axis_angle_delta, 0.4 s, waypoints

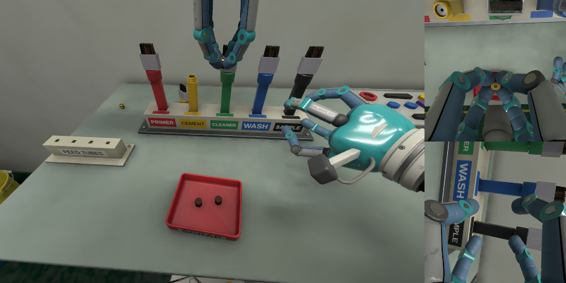R 401 -84 107, 78 56 -27, 56 -45 70, 49, tips 0 -31 123, 31 0 123, 0 31 123, -31 0 123. L 393 54 192, 1 1 -100, 78 -62 0, 6, tips 0 10 123, 10 0 122, 0 -9 123, -10 0 123. Base. Head 12 46. Camera 155 17 268, 68 15 -72, 22 -98 0

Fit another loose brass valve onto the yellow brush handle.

right position: 0.0 0.0 0.0; gripper: 4.9; thumb: 0.0 0.1 0.0; index: 0.0 0.0 0.0; middle: 0.0 0.1 0.0; ring: 0.0 0.0 0.0
left position: 5.4 6.6 -0.2; rotation: 0.20 0.15 0.97 2.3; gripper: 0.0; thumb: 0.0 -1.0 -0.6; index: -1.5 0.0 -0.9; middle: 0.0 1.7 -1.0; ring: 1.6 0.0 -0.9
base: 0.0 0.0 0.0
